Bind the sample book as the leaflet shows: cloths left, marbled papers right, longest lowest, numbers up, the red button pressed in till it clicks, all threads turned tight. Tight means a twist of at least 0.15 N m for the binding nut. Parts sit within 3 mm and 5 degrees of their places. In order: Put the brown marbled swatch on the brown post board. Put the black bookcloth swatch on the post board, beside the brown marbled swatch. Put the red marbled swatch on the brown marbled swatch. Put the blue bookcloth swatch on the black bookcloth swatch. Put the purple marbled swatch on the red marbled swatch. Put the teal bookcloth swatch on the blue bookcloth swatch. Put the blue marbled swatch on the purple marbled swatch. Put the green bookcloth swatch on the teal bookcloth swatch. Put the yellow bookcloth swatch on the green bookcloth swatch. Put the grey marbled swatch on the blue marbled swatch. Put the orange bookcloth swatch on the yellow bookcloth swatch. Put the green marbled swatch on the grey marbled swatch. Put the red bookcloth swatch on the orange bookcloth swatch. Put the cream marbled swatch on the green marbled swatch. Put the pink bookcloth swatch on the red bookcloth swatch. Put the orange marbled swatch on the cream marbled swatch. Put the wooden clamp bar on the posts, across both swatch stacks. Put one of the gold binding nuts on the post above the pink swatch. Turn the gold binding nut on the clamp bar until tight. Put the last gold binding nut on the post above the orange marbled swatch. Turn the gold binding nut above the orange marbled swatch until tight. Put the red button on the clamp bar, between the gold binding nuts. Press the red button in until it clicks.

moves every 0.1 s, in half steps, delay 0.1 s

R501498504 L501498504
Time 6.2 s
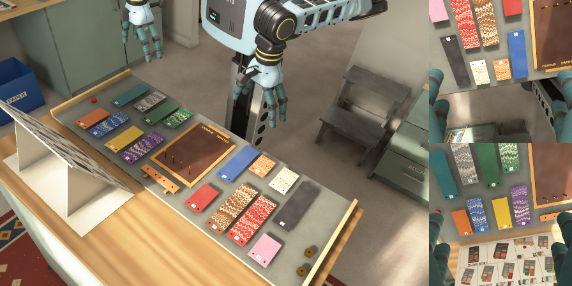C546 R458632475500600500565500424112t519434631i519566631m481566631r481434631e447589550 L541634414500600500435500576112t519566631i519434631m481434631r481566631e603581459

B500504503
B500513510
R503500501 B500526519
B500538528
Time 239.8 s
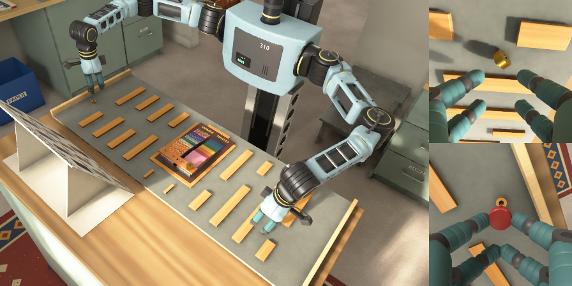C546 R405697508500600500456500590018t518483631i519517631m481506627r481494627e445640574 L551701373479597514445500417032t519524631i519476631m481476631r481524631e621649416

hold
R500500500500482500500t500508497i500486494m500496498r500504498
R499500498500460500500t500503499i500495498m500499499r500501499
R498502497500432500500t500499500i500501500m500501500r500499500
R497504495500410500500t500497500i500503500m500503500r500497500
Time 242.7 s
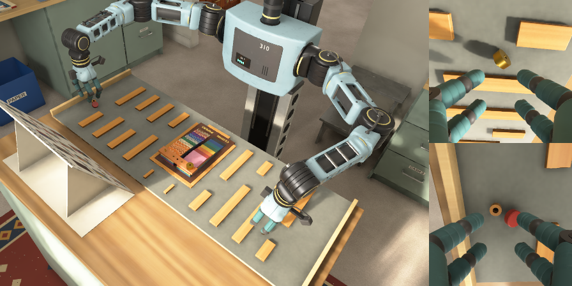C546 R399702503500600500578500437032t518476631i519524631m481524631r481477631e443642566 L551701373480597513445500417032t519524631i519476631m481476631r481524631e621650416

hold
hold
hold
R502498503
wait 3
R503498501498512504500 L509502503
R504498499494524506500 L519508504
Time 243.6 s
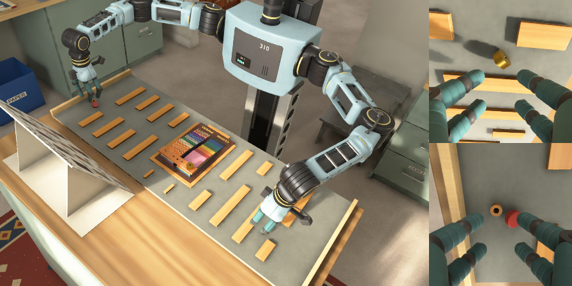C546 R399702503500600500578500438032t518476631i519524631m481524631r481477631e443642566 L551701373480597513445500417032t519524631i519476631m481476631r481524631e621650416

R509498499489540509500 L522518505
R512496500487552513500e504496528 L520528506
R513496498487558516500 L514528503
R514496496488562518500 L507524503
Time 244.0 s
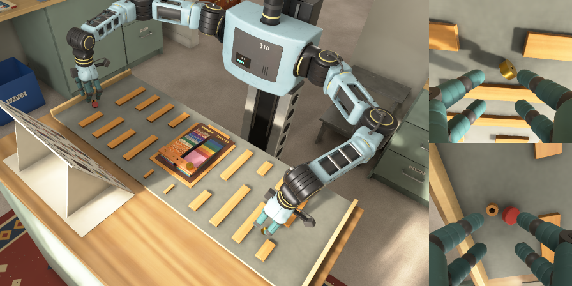C546 R400702502493600495562501421032t518476631i519524631m481524631r481477631e444642570 L554704374480597513445500417032t519524631i519476631m481476631r481524631e623650417

R514496496488564518500
R514498496490564518500 L501506504
R512496497492564520500 L500500507
R511498495494564520500 L499500513
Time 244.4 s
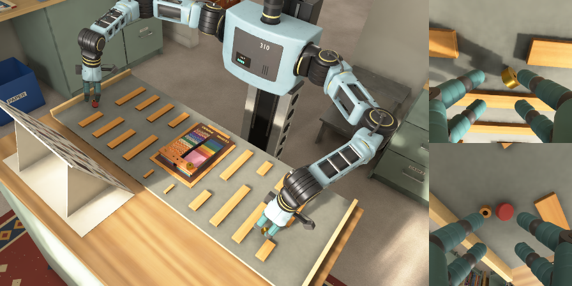C546 R402701501480598494529500404032t518476631i519524631m481524631r481477631e445642574 L554707374480597513445500417032t519524631i519476631m481476631r481524631e624651417

R511496495497564521500 L501500516
R511498495500564522500 L499500517
R509498496502564521500e493490464 L499498517
R508498497503564522500e493486457 L498496516
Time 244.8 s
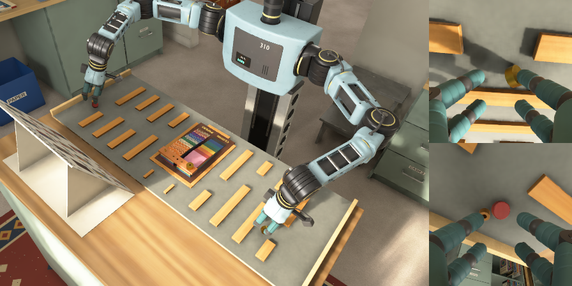C546 R403701501468595503492500400032t518476631i519524631m481524631r481477631e445642573 L554707376480597513445500417032t519524631i519476631m481476631r481524631e625651417

R507498496504564521500 L499486513
R507498496506562520500 L497474507
R505498497507554517500 L491468501
R503498498506542513500 L483470497
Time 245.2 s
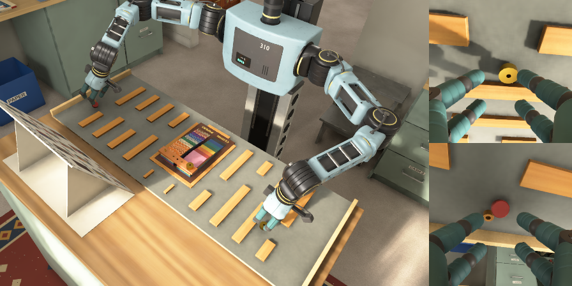C546 R404701500461590519457500410032t518476631i519524631m481524631r481477631e443640565 L553704378480597513445500417032t519524631i519476631m481476631r481524631e626651418

R503498501504526509500 L481480496
R503500501 L482486498
hold
hold
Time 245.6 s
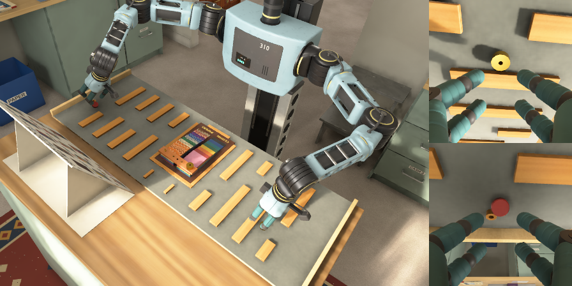C546 R404700500459587527443499418032t518476631i519524631m481524631r481477631e443640559 L550701377480597514445500417032t519524631i519476631m481476631r481524631e623650417

hold
hold
R498508504500502500500 L501510502
R493520507503506501500 L502522503
R488530510504508502500 L501536504
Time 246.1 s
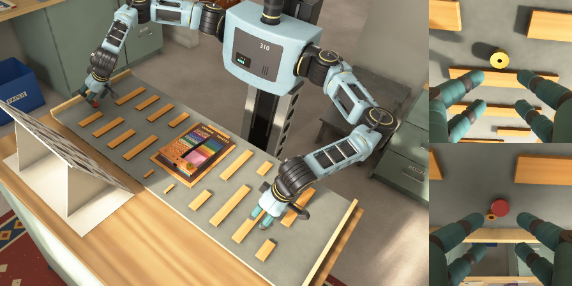C546 R404701500459587527443499418032t518476631i519524631m481524631r481477631e443640559 L550701377480597513445500417032t519524631i519476631m481476631r481524631e622650416

R486534512502510503500 L501540504
R485530514 L501538504
R489524512t500506500i500495500m500495500r500504500 L499528503t500495500i500505500m500505500r500495500e494504499
Rm500491500 L501516502i500510500e493496497
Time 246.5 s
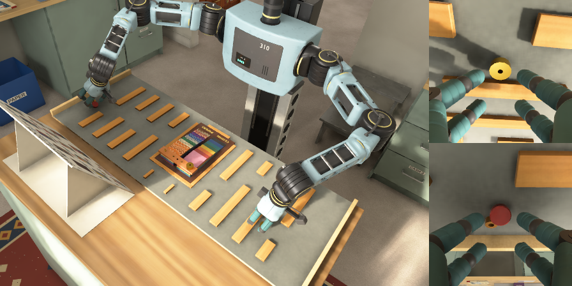C546 R402706502460586531439500421032t518476631i519524631m481524631r481477631e443642558 L550708378480597513445500417032t519524631i519476631m481476631r481524631e622652416

Rt500506500i500495500m500496500r500504500 Lt500495500i500504500m500505500r500495500e493498497
R501502502t500506500i500495500m500496500r500504500 L503502501t500495500i500504500m500505500r500495500
Rt500502500i500495500m500497500r500504500 Lt500495500i500504500m500505500r500495500
Rt500500499i500500499r500504500 Lt500498499i500502499m500502499r500498499
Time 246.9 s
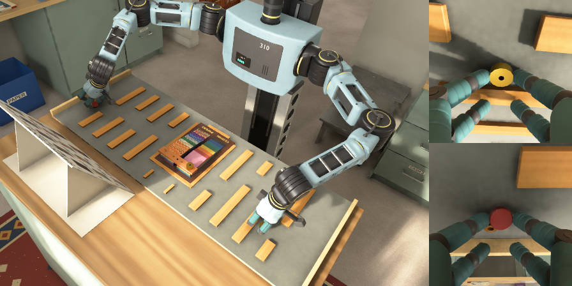C546 R401708502460586531439500421021t518482632i519520631m481518631r481481631e443643558 L550710378480597513445500417021t519519631i519482631m481482631r481518631e622651416

Rt500504498i500495498m500498499r500502499 Lt500494497i500508497m500507497r500494497
Rt500509497i500489496m500493497r500507497 Lt500491496i500514494m500512495r500488495
Rt500512496i500483494m500487495r500512495 L501496502t500490496i500516494m500513495r500487495
R501494502t500512496i500482493m500487495r500512495 L501476502t500494498i500511496m500504499r500496499
